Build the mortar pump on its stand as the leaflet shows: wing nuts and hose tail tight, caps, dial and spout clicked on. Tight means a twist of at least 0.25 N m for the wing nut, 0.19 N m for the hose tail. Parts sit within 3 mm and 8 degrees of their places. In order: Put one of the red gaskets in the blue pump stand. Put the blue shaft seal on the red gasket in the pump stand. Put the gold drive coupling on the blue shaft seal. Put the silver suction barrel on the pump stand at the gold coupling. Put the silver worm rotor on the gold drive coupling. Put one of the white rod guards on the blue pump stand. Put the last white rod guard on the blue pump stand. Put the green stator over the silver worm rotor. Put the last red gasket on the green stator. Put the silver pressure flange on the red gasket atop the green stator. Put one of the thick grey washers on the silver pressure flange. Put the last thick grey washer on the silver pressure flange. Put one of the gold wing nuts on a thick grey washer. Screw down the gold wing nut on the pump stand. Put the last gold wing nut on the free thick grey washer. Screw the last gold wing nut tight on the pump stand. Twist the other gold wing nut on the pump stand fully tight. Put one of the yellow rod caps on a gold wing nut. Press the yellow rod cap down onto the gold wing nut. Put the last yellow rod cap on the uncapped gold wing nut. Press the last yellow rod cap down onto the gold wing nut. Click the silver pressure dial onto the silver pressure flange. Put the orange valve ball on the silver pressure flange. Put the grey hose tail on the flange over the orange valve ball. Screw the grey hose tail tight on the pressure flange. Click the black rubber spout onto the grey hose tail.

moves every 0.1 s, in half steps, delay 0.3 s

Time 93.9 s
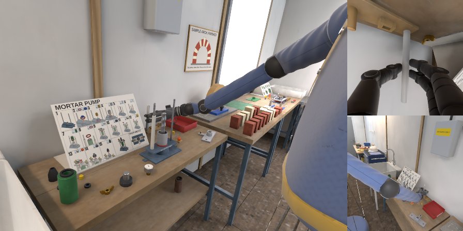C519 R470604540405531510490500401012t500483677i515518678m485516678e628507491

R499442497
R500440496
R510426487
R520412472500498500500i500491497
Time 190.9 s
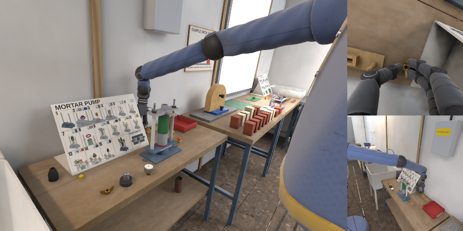C519 R459624525495599489454488412009t500483676i515514678m485515678e545492476

R548434509500496500500t500508497
R568424513502490501500t500509496i500493497
R582418514502480501500t500510496i500492497m500492497e583436545
R589412509502468501500t500512495i500491496m500490496
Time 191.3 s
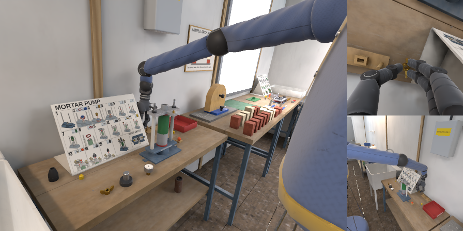C519 R463616527495599489455488412009t500483676i515514678m485515678e551487480

R591404501503456499500i500490496
R588400490503446499500t500513495
R582396482504436500500m500490496
R575392474505426499500e566412510
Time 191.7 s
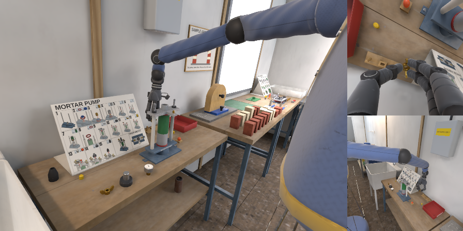C519 R481599529496600491472490405008t500483676i515513677m485515678e572471491

R568392465504420498500e556408502
R564390460502418497500
R565390459503416495500
R555400455503416495500
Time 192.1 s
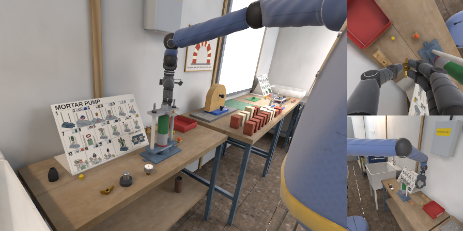C519 R498577525499600495521495402008t500484676i515513677m485515678e593452496

R545410450501416494500
R528424442500416491500e508440486
R509436436500416491500e488442484
R489454427499416490500e463452484
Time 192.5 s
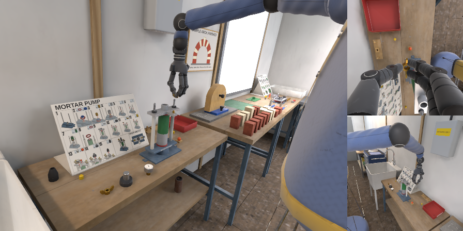C519 R511555516502600499575497433008t500484676i515513677m485515678e607434495

R475470419497416489500e449462485
R466490418496420491500e437474485
R468510427498430492500e438486488
R480528454498458495500e455506495
